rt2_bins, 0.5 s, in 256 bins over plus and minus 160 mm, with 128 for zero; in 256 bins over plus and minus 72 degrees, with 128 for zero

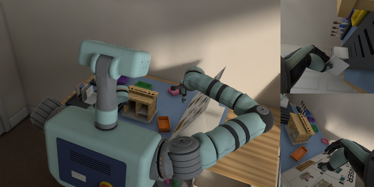R 541 -92 1041, 8 4 -100, 90 43 9, 40, tips 13 13 105, 18 66 106, 3 66 105. L 521 348 921, -13 69 -72, -76 -53 -38, 0, tips 12 -33 104, 18 -45 105, 3 -46 105. Base. Camera -504 -352 1799, 75 33 -58, 42 -91 2

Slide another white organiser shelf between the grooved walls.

0 128 128 128 128 128 128 126 128 128 128 128 128 128 128 128 128 111 96 123 159 160 93 254 128 128 128 128 128 128 129 129 128 128 128 128
